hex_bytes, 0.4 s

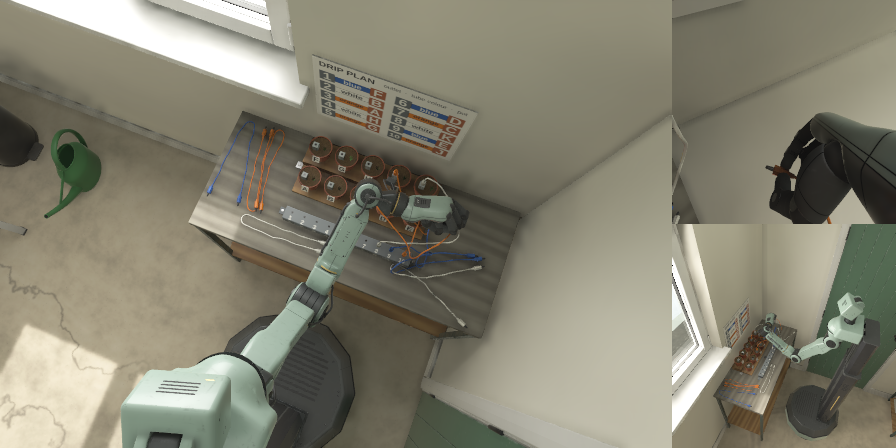R 315 1262 299, 61 62 -50, 75 -65 11, 0, tips 23 41 128, 25 67 131, 8 54 76, -14 52 68. Base. Camera 1519, 0 97 24, 100 0 0

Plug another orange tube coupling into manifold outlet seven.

8C157370E6847E74C3FFF7F97E98067FD80B806800800800800800800800800800
